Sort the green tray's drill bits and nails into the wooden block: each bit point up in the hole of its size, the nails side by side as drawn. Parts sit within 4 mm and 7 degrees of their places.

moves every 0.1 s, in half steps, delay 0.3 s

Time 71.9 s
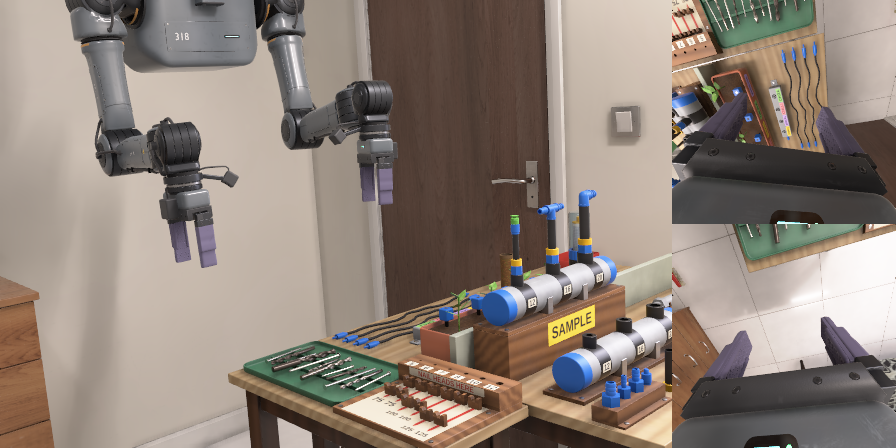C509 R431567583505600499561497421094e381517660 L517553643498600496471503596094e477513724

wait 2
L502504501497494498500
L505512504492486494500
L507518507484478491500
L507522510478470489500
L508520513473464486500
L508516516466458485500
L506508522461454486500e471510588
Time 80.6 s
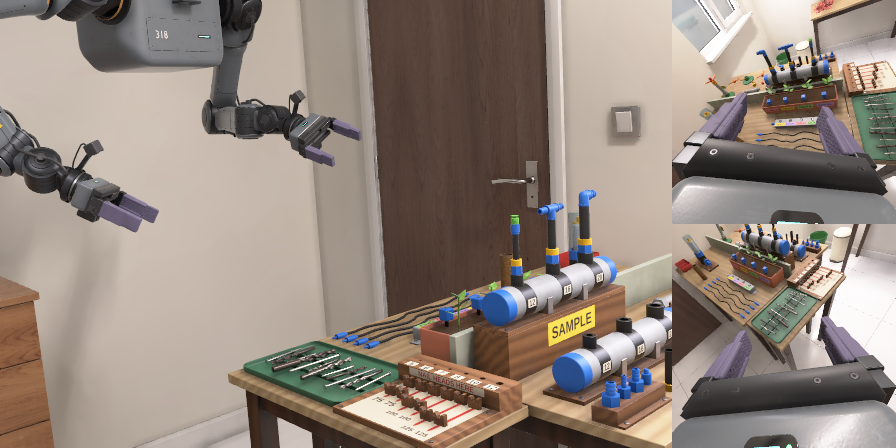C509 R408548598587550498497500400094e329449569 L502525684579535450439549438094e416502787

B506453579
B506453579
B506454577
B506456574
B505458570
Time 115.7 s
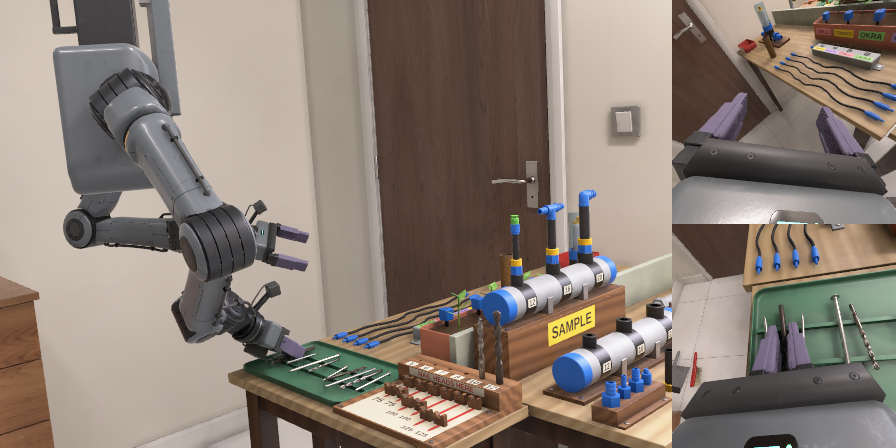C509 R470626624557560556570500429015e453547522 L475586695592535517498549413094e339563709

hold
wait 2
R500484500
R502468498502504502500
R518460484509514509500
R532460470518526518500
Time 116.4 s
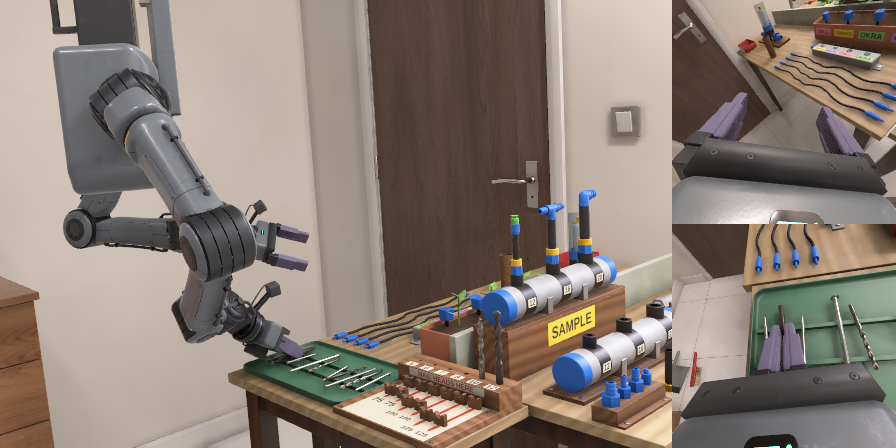C509 R470625623557560556570500429007e453547522 L475586695592535517498549413094e339563709

R546464455527538529500e501450460
R557470444534548536500e499442456
R562474439536552537500e493440455
R560476439536552539500
R561474441536552539500
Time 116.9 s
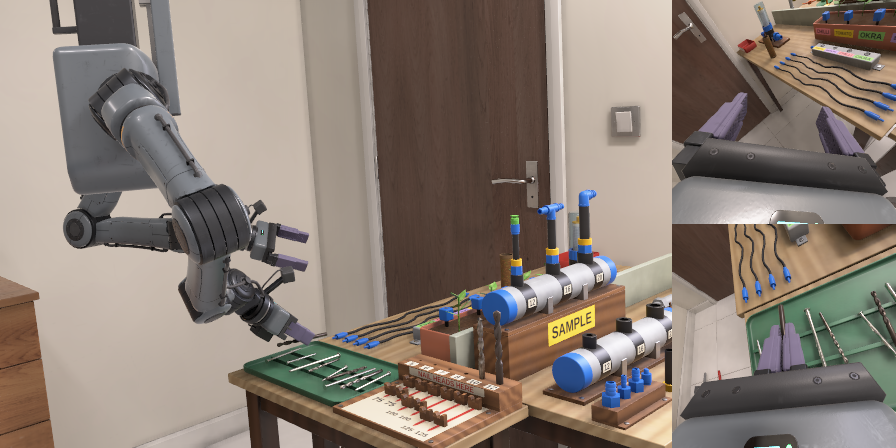C509 R478615616559562552549523416007e453539515 L475586695592535517498549413094e339563709

R561476443536552539500
R561478443536552539500
R561480443536554539500
R563482443537554541500
R563482445537554541500
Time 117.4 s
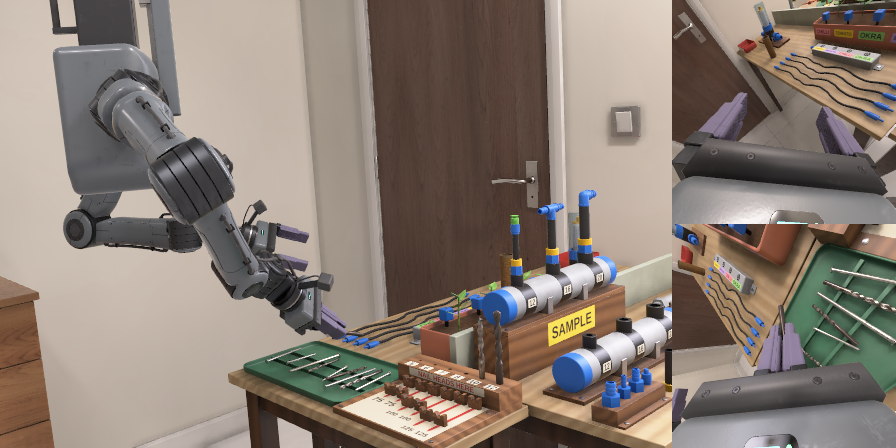C509 R496608599560567544491560420007e449522503 L475586695592535517498549413094e339564709

R563486445535552540500
R563488447536552539500
R564490449536554539500
R566490450535554540500
R566492450535552540500
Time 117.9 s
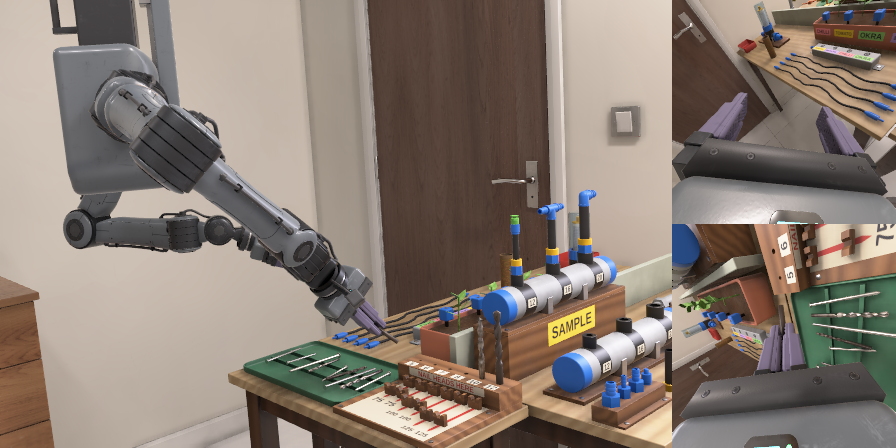C509 R513603584554575539435566463007e446511498 L475586695592535517498549413094e339564709

R566494452536552539500
R568494454536554539500
R568494454536554539500e528500515
R564494455534550536500
R557496460528544532500
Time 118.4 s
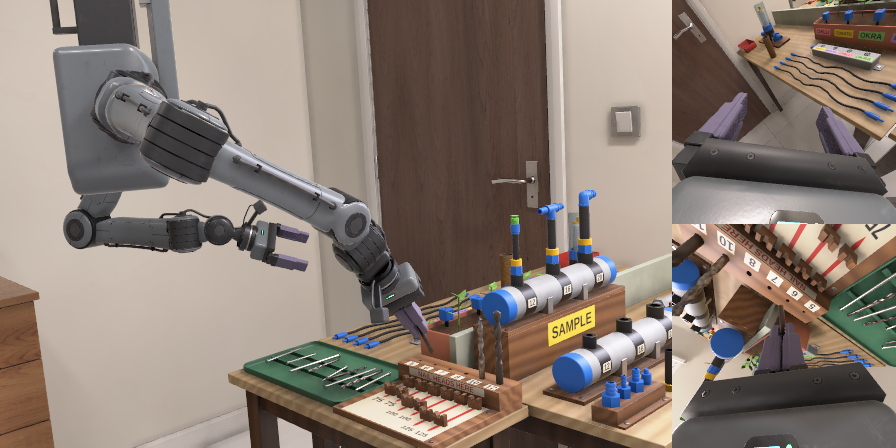C509 R532601570544580541410538523007e449509499 L475586695592535517498549413094e339564709

R538512472519530522500
R522522485513518512500
R509524495505508505500
R502518498
R500514500
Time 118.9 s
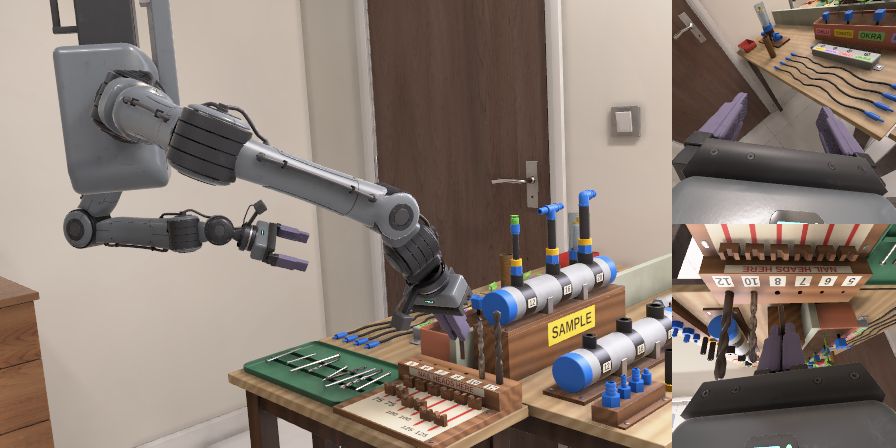C509 R546602560538580546421502562007e456511504 L475586695592535517498549413094e339563709

R498512498
hold
R500502500
hold
hold
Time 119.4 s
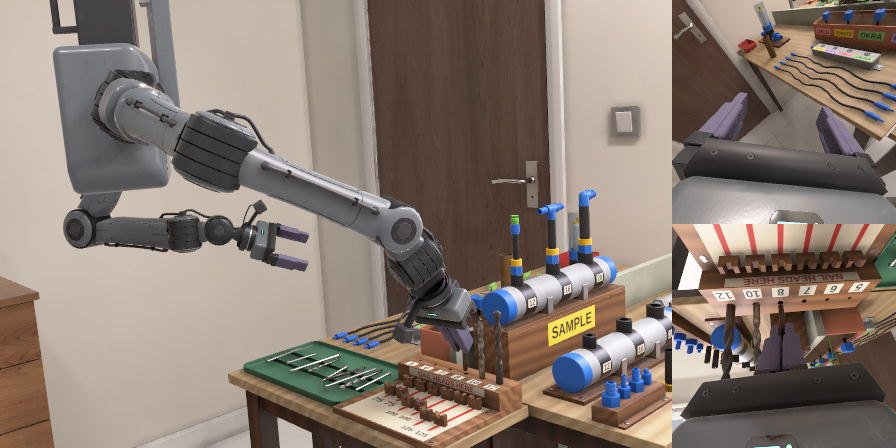C509 R547606559538580546423500563007e458513506 L475586695592535517498549413094e339563709

hold
R500500500500502500500
R502502502
R502506502
R500510500
R498512500
R500512500
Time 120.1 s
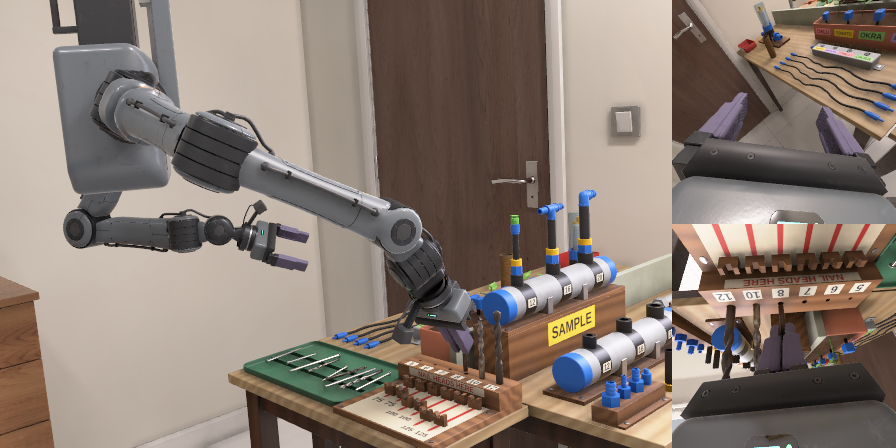C509 R547607560539580546423500564007e458513506 L475586695592535517498549413094e339563709

R500512500
R500510500
R500510500
R500510500
R500510500
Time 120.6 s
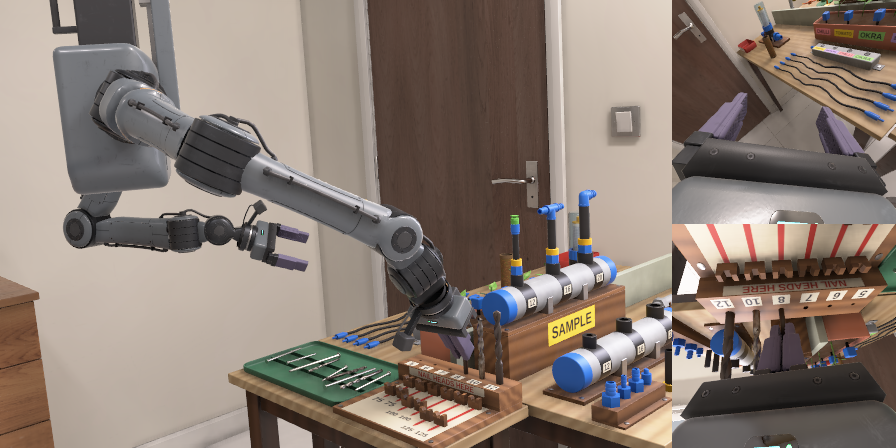C509 R547610560539580546423500564007e459515507 L475586695592535517498549413094e339563709

R500512500
R500512500
R500510500
R500506500
hold
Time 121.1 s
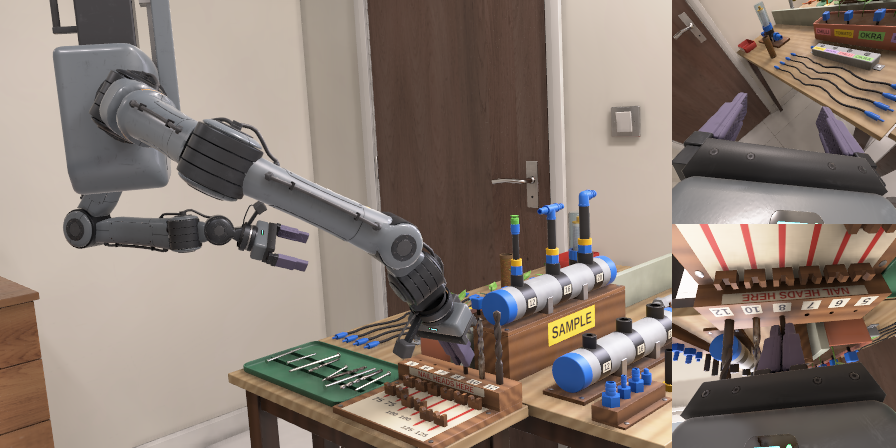C509 R547613560539580546423500564007e459516507 L475586695592535517498549413094e339563709

hold
R500500500500500500510
R500500500500500500507
hold
hold
hold
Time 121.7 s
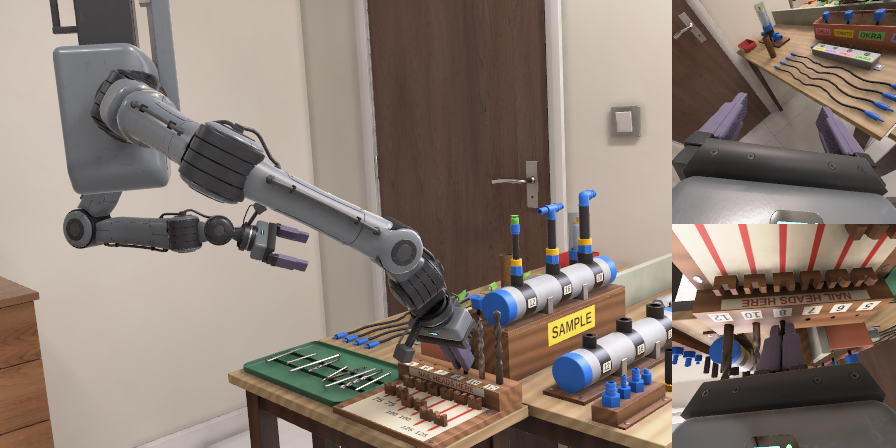C509 R547614560539580546423500564007e459517508 L475586695592535517498549413094e339563709

hold
hold
hold
hold
hold
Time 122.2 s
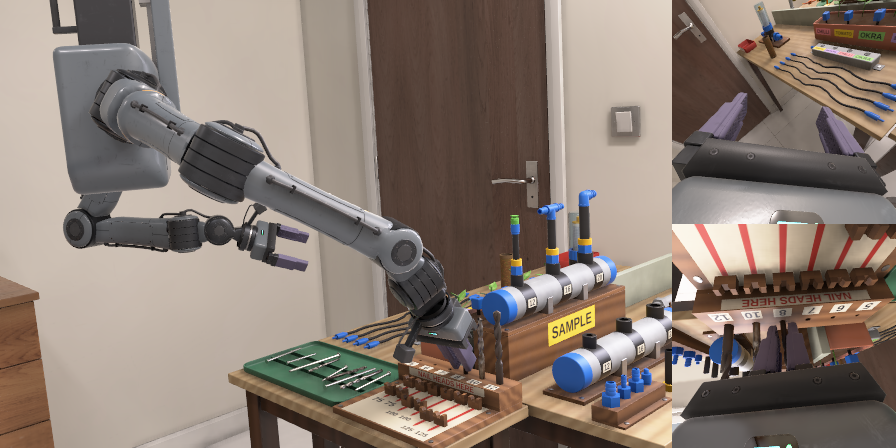C509 R547614560539580546423500564014e459517508 L475586695592535517498549413094e339563709

hold
hold
hold
hold
R491496489
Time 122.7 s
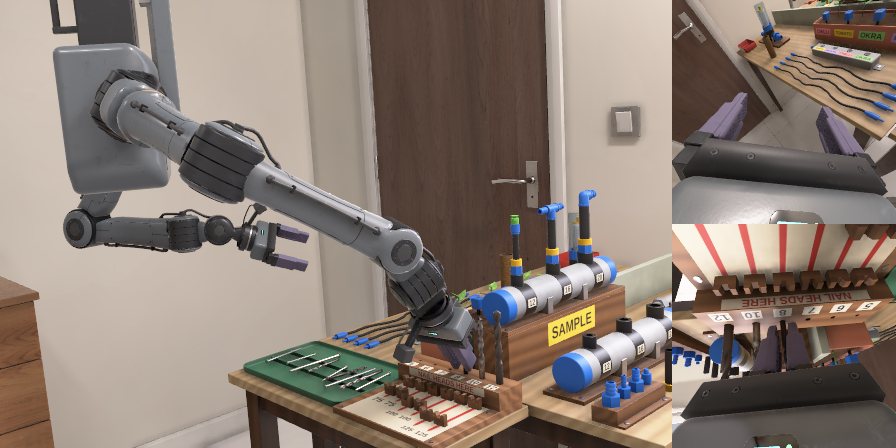C509 R547614560539580546423500564014e459517508 L475586695592535517498549413094e339563709

R479492475500498500500
R466490466497494496500
R456490465489486489500
R454490480480472480500
R456490499471460470500
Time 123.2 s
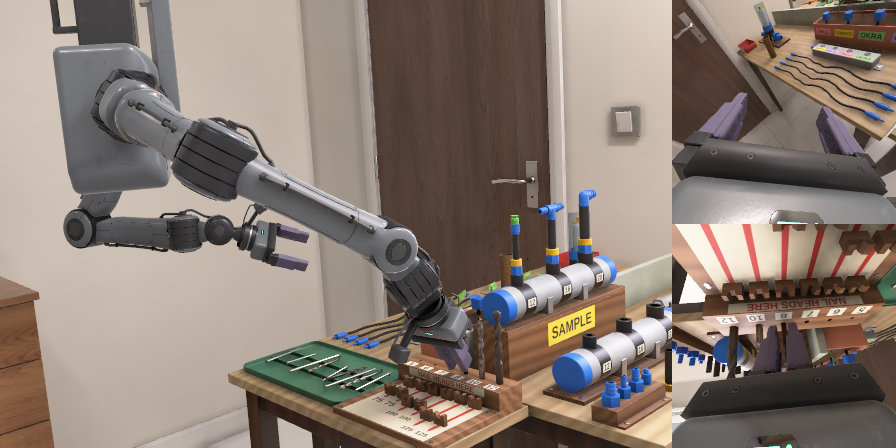C509 R544613556539580546422501563014e457516506 L475586696592535517498549413094e339563709

R457492507466452466500
R457492509464450463500
R457492509464450461500
R456492511464450461500
R458492513464448461500
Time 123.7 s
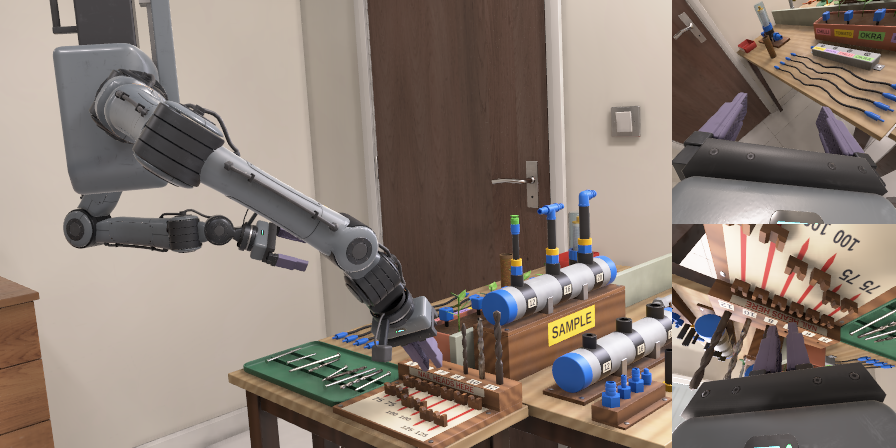C509 R531610553544580540411534530014e447510499 L475586696592535517498549413094e339563709

R458494513464448461500
R458496513464450463500
R460496513464450463500
R462500516464448461500
R462500518464448461500
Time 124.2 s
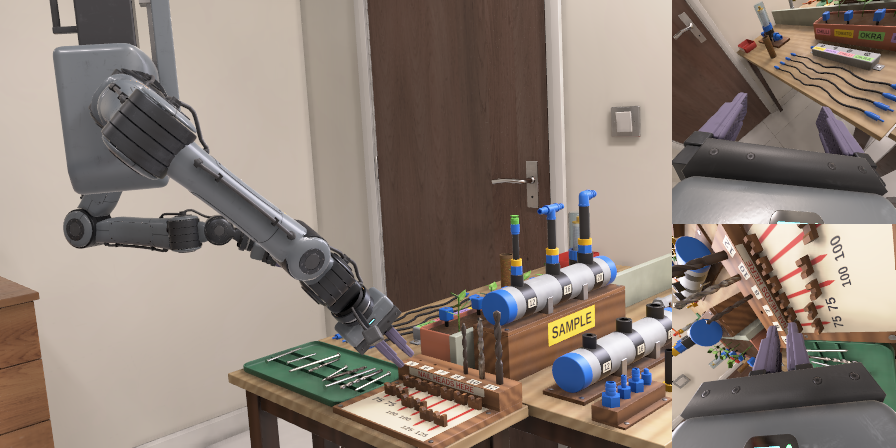C509 R520608557554575537430565471014e439505494 L475586695592535517498549413094e339563709

R461502520464448461500
R463504520464448461500
R463508520464450461500
R463508522464450461500
R463510522464448461500
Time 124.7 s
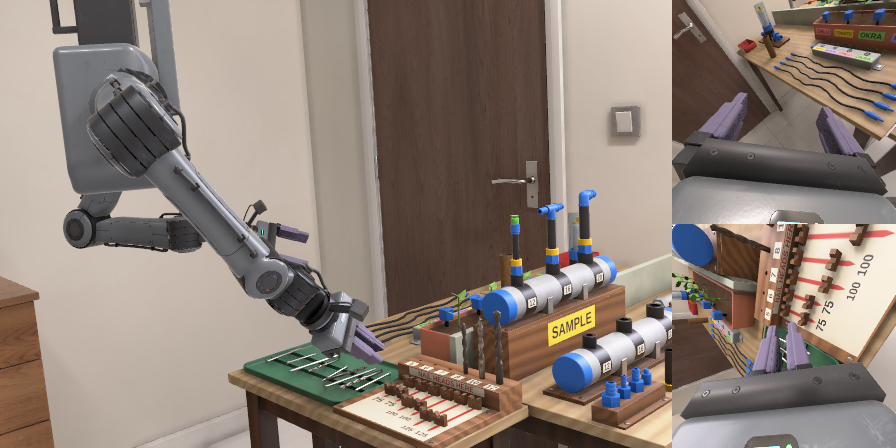C509 R509608561561567542481563425014e435504493 L475586695592535517498549413094e339563709

R463512522464448461500
R463510522464450461500
R465510522464452463500
R471516521470456468500e513516508
R482520520477466475500
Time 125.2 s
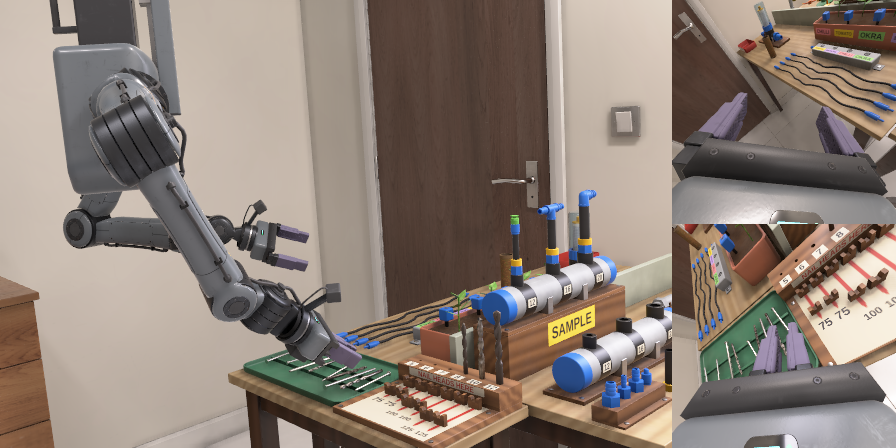C509 R498611567562560550540530414014e435507493 L475586695592535517498549413094e339563709

R498520516486480484500
R502522514
R505512507
R502504502
hold
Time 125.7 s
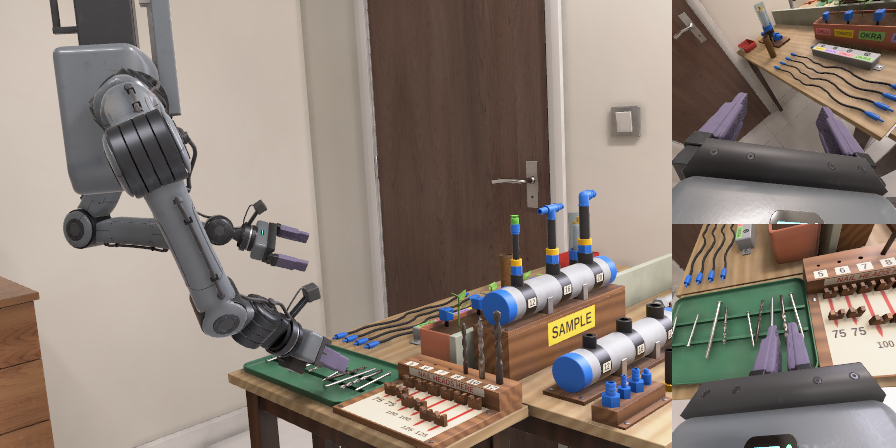C509 R493616572560557556569500427014e438512495 L475586695592535517498549413094e339563709

hold
R507502505
R515508512
R525516523
R532524532
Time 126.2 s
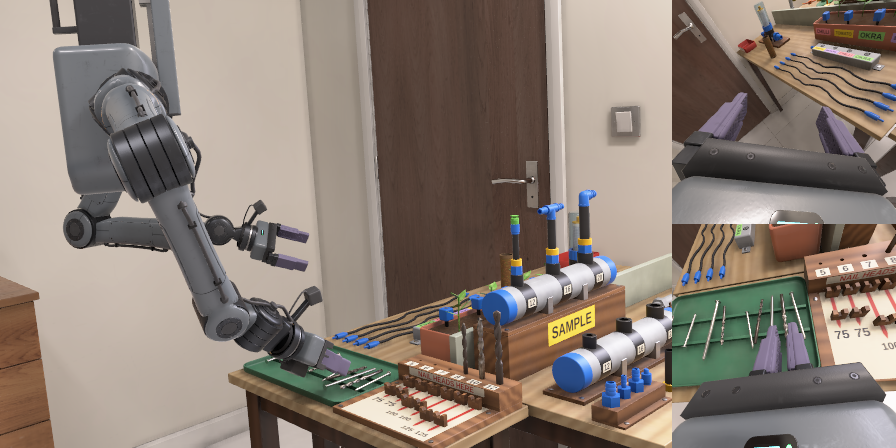C509 R494617573560558556568500427014e439513496 L475586695592535517498549413094e339563709

R534526534
R531526530
R522520519
R513512512
R505506505
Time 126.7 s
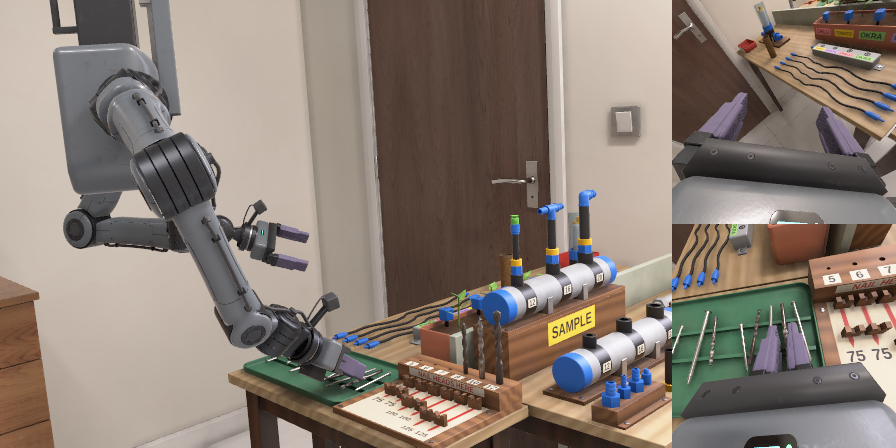C509 R502622581560557556569500427014e444520500 L475586696592535517498549413094e339563709

R502502502
hold
R500500500500500500487
hold
hold
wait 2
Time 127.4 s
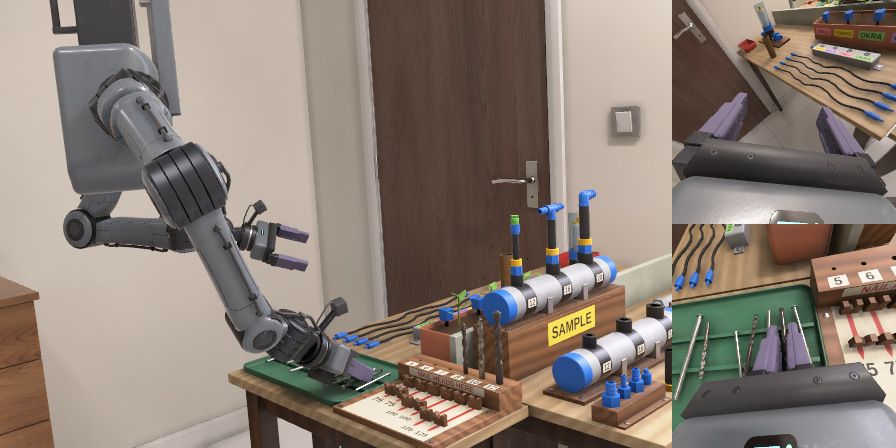C509 R504625583560557556568500427014e447524503 L475586695592535517498549413094e339563709

hold
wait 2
R502484500
R502468500502502502500
R509462495509514509500
R516460488518526518500
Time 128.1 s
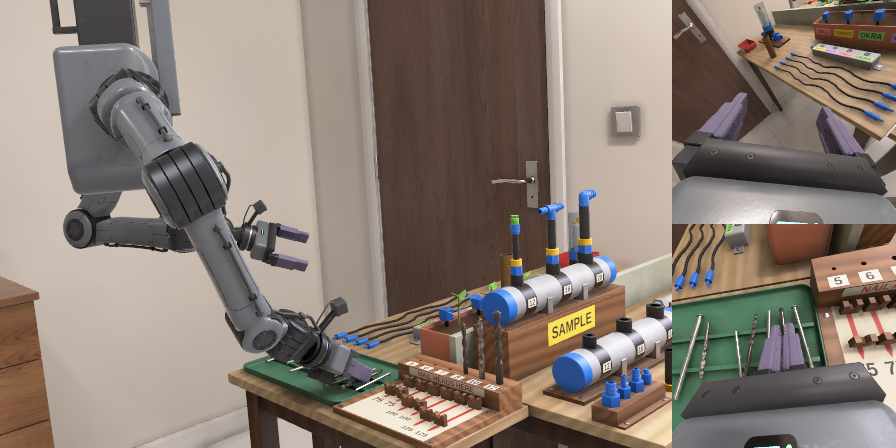C509 R504625583560558556568500427006e447524503 L475586696592535517498549413094e339563709

R520464484529538528500
R526470481534548534500
R529474479536552539500
R528476481536552539500
R529476479536552539500
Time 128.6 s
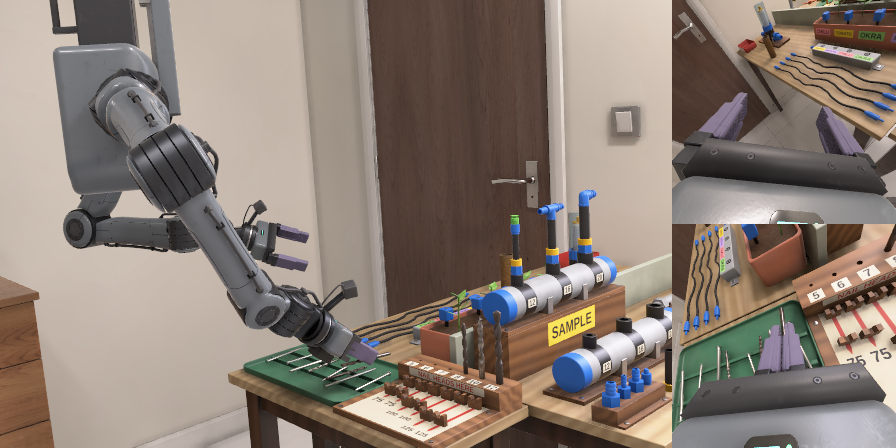C509 R508615580562559551547524415006e444517499 L475586695592535517498549413094e339563709

R526476481536552539500
R528478481536552539500
R528480483536552539500
R528484483536552539500
R530484483536552539500
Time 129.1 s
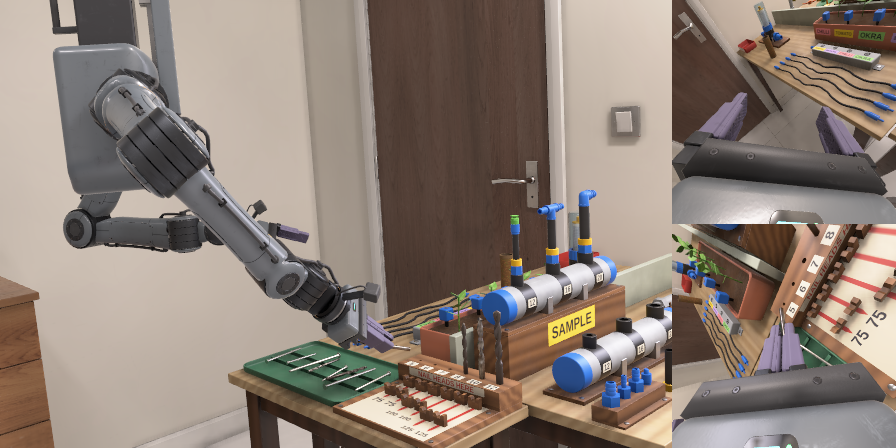C509 R516608575562567541488560421006e442512497 L475586695592535517498549413094e339563709

R530486485536554539500
R532488488536554539500e517494506
R531490490536552539500e521496509
R531492490536552539500e521496509
R531494490538552539500
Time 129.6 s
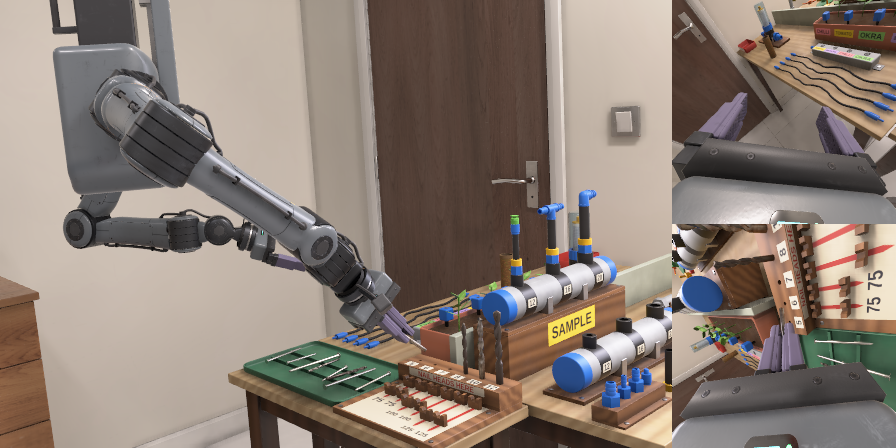C509 R524603570555575535434566464006e444509497 L475586695592535517498549413094e339563709

R533494490538552539500
R533494492536552539500
R533494494534552536500
R533494494532550534500
R529498493530544532500
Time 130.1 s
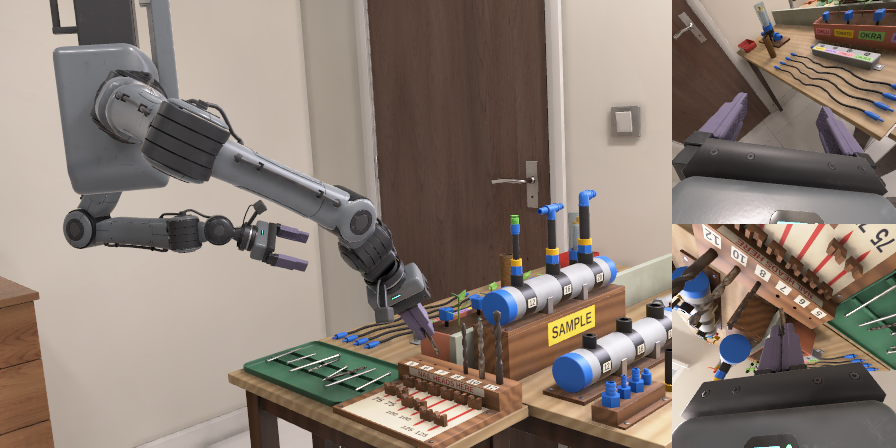C509 R533601567544581538410538524006e450509499 L475586695592535517498549413094e339563709

R521510496521530523500
R510522497512518514500
R504524500
R500520500
R500514500
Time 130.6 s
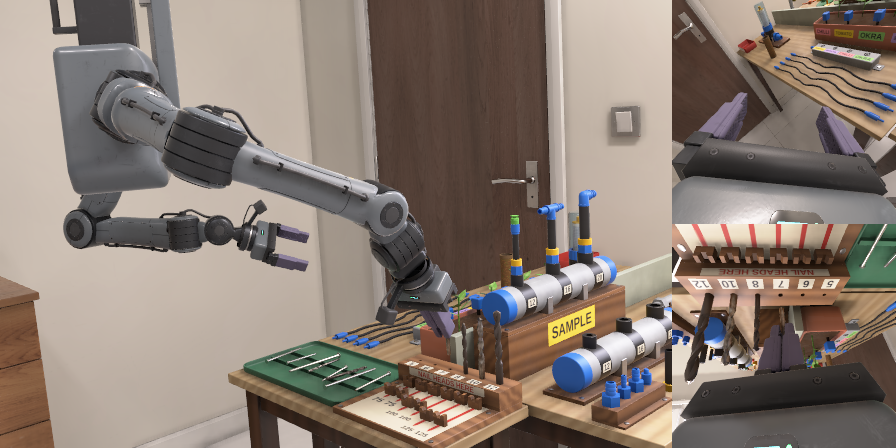C509 R541602566537582544422502562006e455511503 L475586695592535517498549413094e339563709

R500510498
R500506500
hold
hold
hold
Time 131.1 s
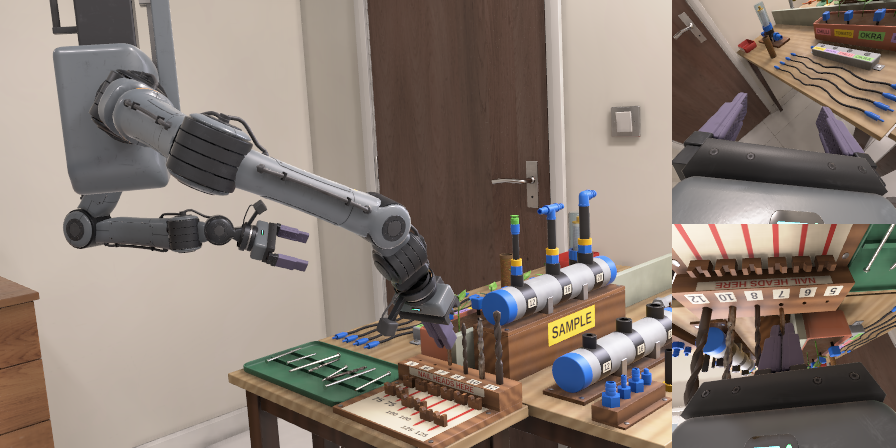C509 R541606566537582544423500563006e456514505 L475586695592535517498549413094e339563709

hold
R500504498502502500500
R500506498
R500508500
R500510502
R500512500
R500510500
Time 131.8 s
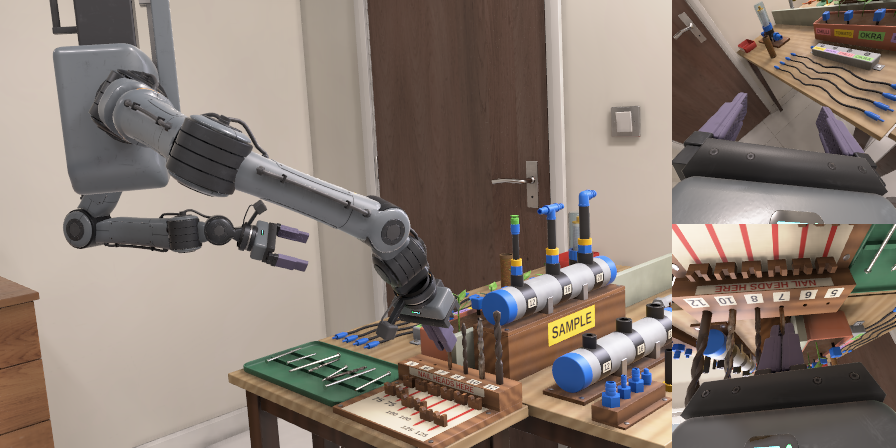C509 R541607566537582545423500564006e456514505 L475586695592535517498549413094e339563709

R500510500
R500510500
R500512500
R500512500
R500512500
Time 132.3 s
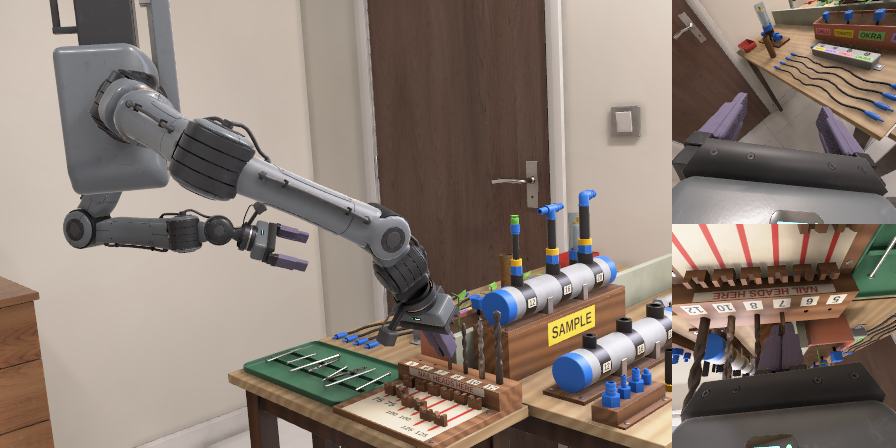C509 R541611566537582544423500564006e457516505 L475586695592535517498549413094e339563709

R500510500
R500510500
R500508500
hold
hold
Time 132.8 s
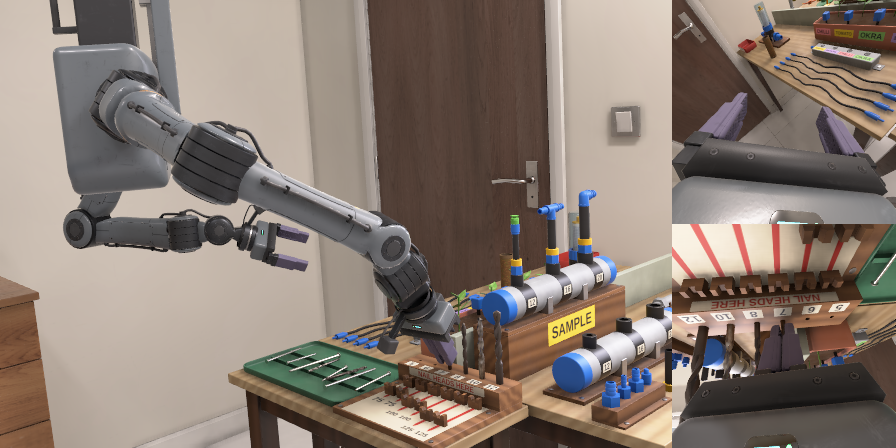C509 R541614566537582545423500564006e457517506 L475586695592535517498549413094e339563709

hold
R500500500500500500510
R500500500500500500507
hold
hold
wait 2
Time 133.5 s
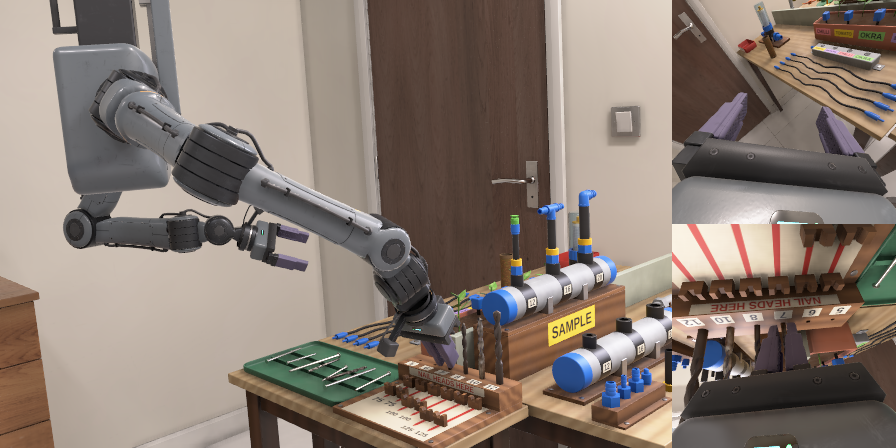C509 R541615566537582544423500564016e457518507 L475586695592535517498549413094e339563709

hold
hold
hold
hold
hold
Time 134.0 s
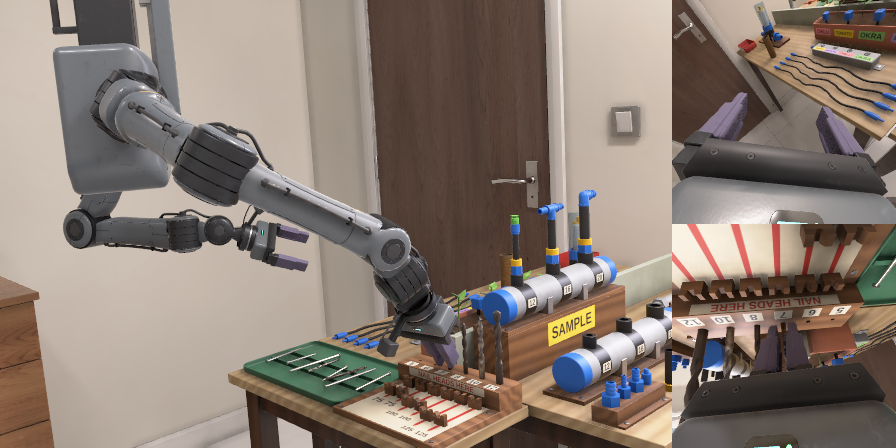C509 R541615566537582544423500564013e457518507 L475586695592535517498549413094e339563709

hold
hold
R491496489
R479492475500498500500
R464490467498488500500
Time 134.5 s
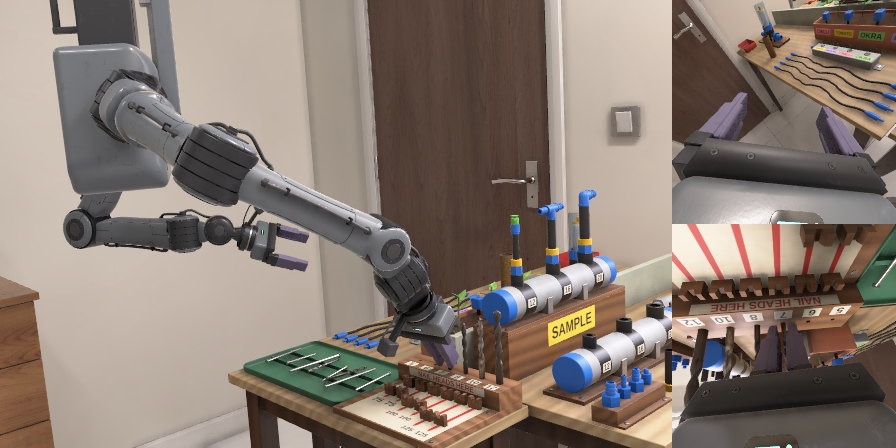C509 R541615566537582544423500564013e457518507 L475586695592535517498549413094e339563709

R455488472496476498500
R452488494497458496500
R454488517495440495500
R455488527493430495500
R456488529493428495500e530490516
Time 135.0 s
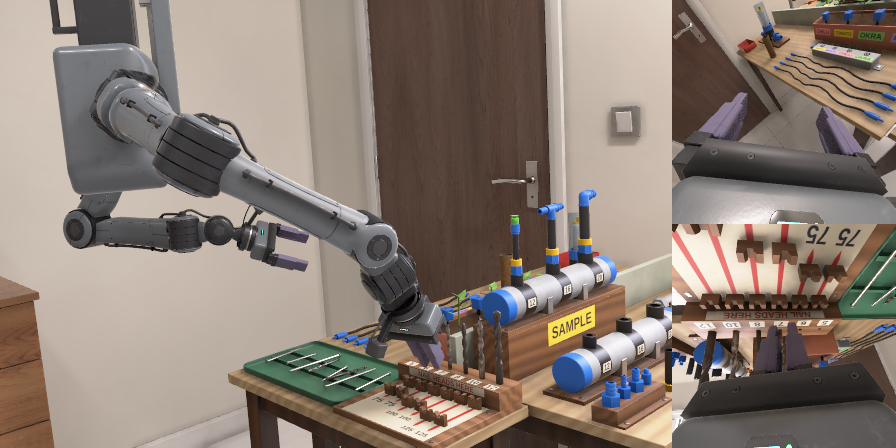C509 R532612560532582548415502553013e452514502 L475586695592535517498549413094e339563709

R454490529493428495500
R454492529493426493500
R454494527493426493500
R457494525493426495500
R459496525493426495500
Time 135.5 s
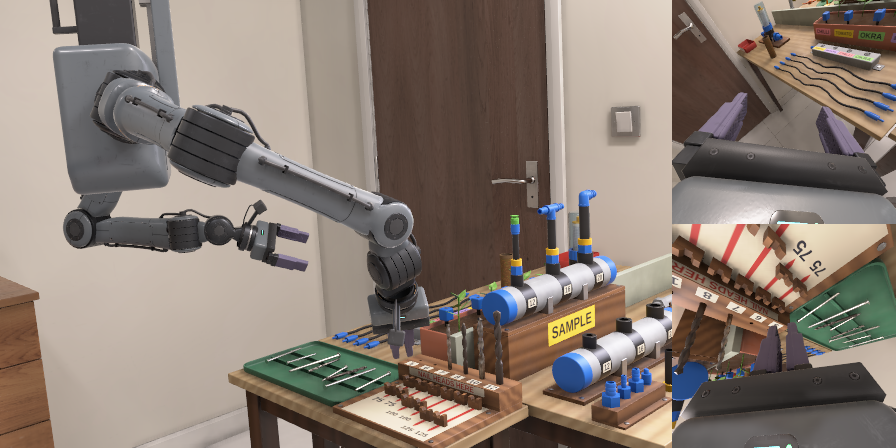C509 R519609567502585553401509489013e457511504 L475586695592535517498549413094e339563709

R460500528493426493500
R461502526493426493500e549490544
R463504526493426495500e550488550
R467506526493428495500e546492552
R469508526493428493500e546494554
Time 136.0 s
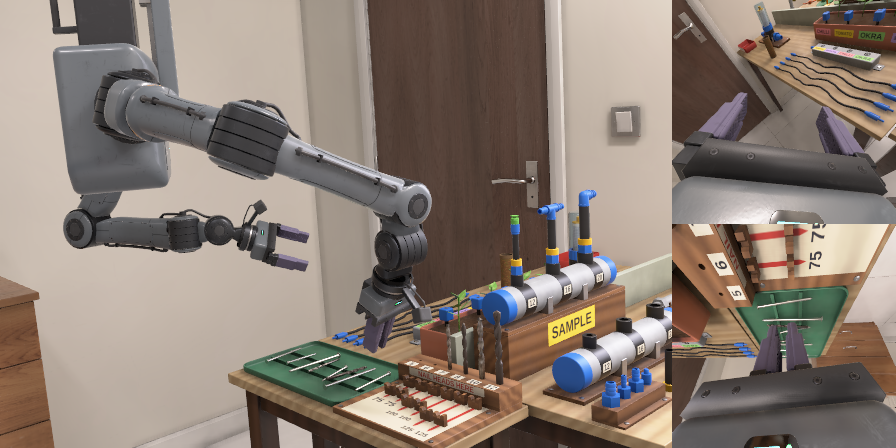C509 R507608574474589538433512426013e468510513 L475586695592535517498549413094e339563709

R469510526493426493500e543488558
R471510527491426493500e548482568
R475510527491428493500e544482570
R477512527493430493500e540480571
R479514524495438495500e532484566
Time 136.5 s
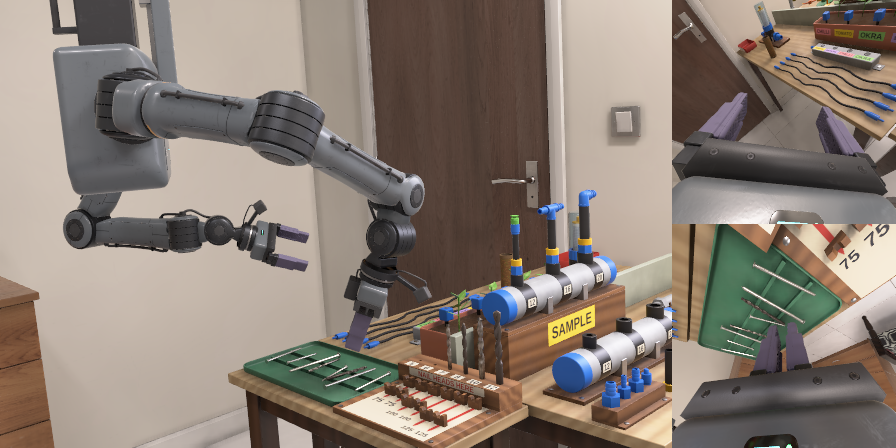C509 R498610581463592507499507400013e481508528 L475586695592535517498549413094e339564709

R487514521494450497500e523494559
R496518516496472498500e515502544
R505520513500490498500e509508527
R505514507e503510510
R502504500500500500500
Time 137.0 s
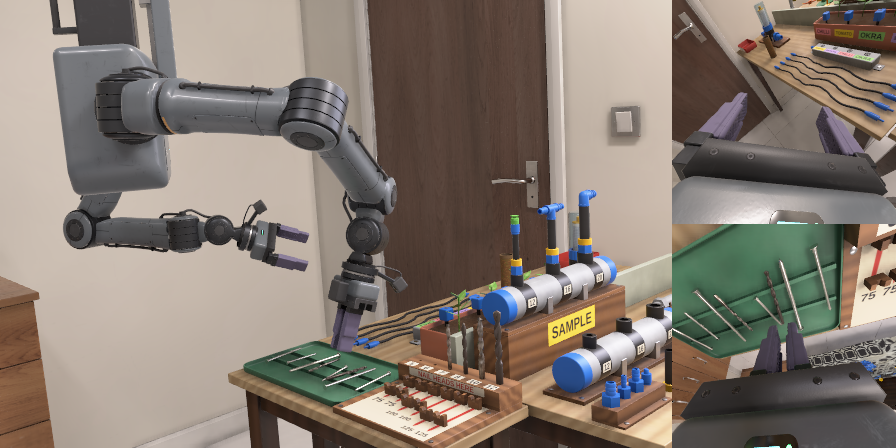C509 R493614588471594482553500415013e491503546 L475586695592535517498549413094e339564709

R500500500
hold
R500502500
R502508500
R502518502
R503532504
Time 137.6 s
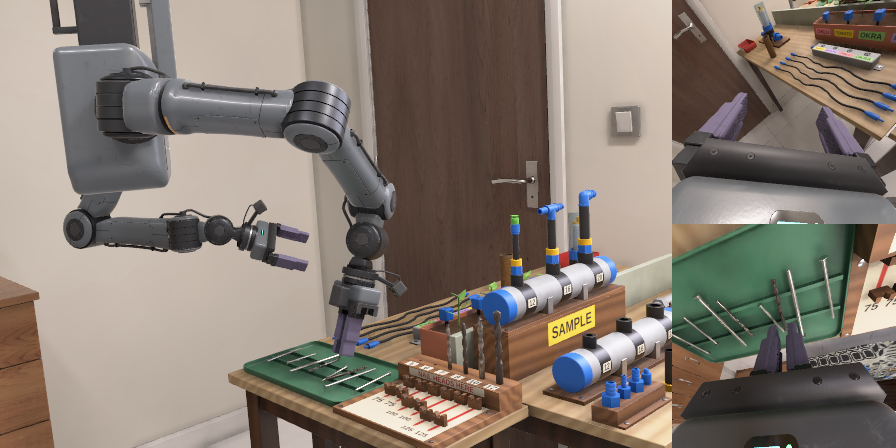C509 R494616589471594481555500417013e492505550 L475586695592535517498549413094e339563709

R504542502
R502534500
R500522500
R502512500
hold
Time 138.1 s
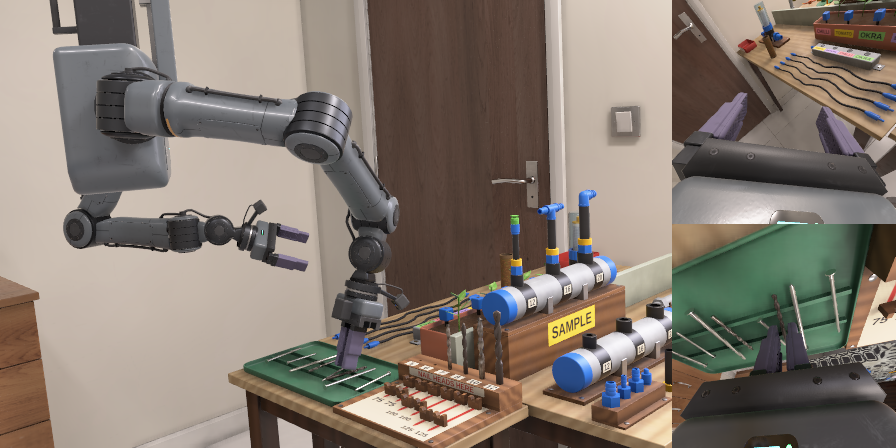C509 R495624589471594481555500416013e492509553 L475586696592535517498549413094e339563709

hold
R500500500500500500488
hold
hold
hold
hold
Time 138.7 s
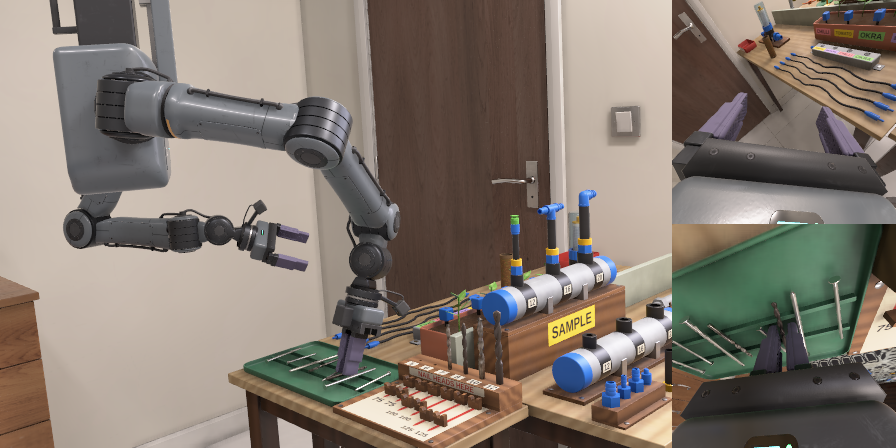C509 R495626590471594481555500416013e492511554 L475586695592535517498549413094e339563709

hold
R500486500
R502470498502500496500
R515462492512500485500
R528460483521498472500
R544464473531496459500
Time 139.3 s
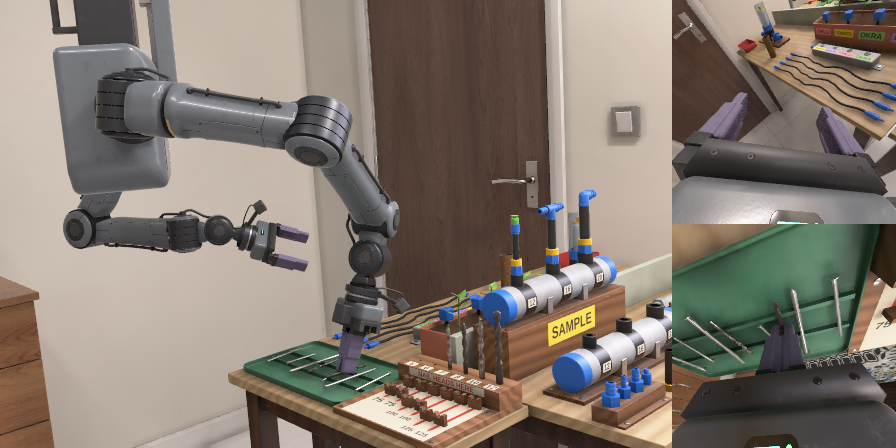C509 R495624590472594481555500417005e492510553 L475586696592535517498549413094e339563709

R554468470540496448500
R558470471545496443500
R562468473545496441500
R565468478545496441500
R569470476543496441500
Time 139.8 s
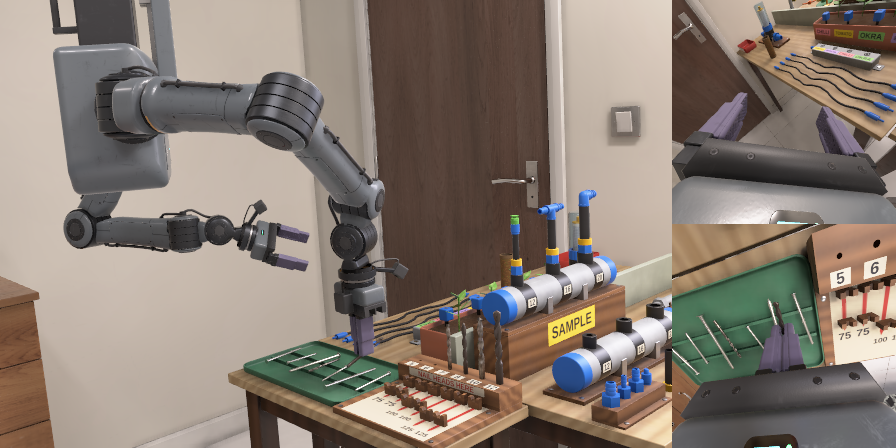C509 R506614584507599508558503419005e481502526 L475586695592535517498549413094e339563709

R572470474544496439500
R574470475544496439500
R567472476541496442500
R557476481536496450500
R538496486526498465500
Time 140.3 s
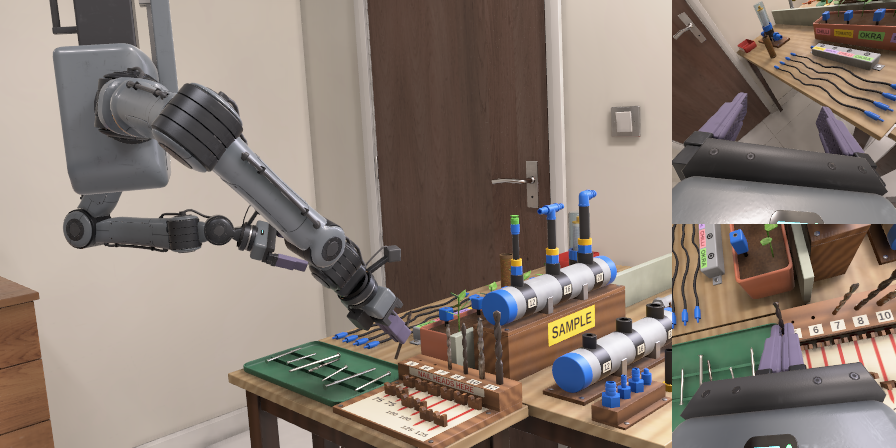C509 R524605578555570546562503422005e454504501 L475586695592535517498549413094e339563709

R521516494515498480500
R508522499505498491500
R502518500502500496500
R500516500
R500512502
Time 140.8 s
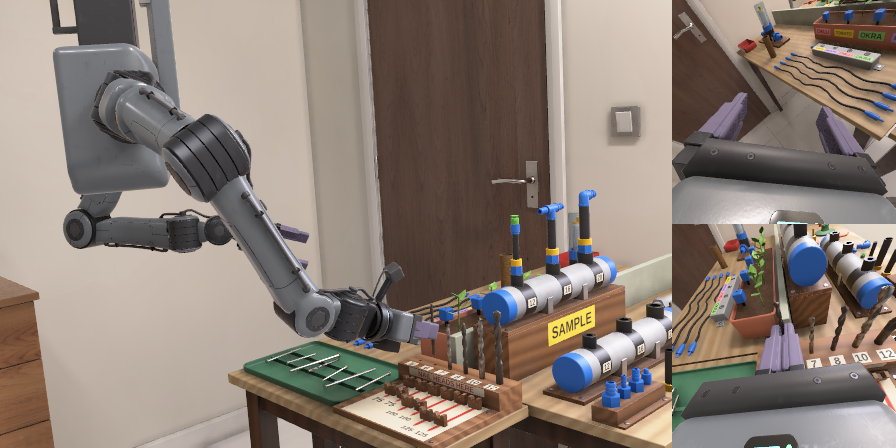C509 R536604574571535561565500424005e455515504 L475586695592535517498549413094e339563709

R500506502
hold
hold
hold
R500504500
R500506498
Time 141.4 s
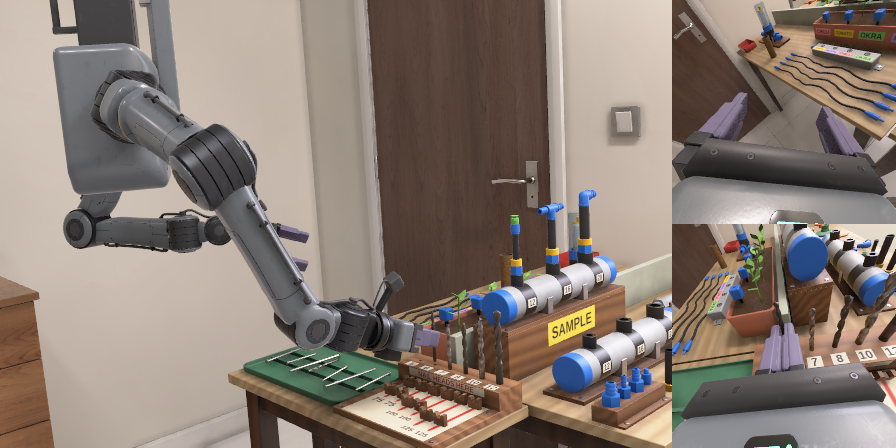C509 R536606574572534561565500424005e457518506 L475586695592535517498549413094e339563709

R500508500
R500508500
R500510500
R500512500
R500512500
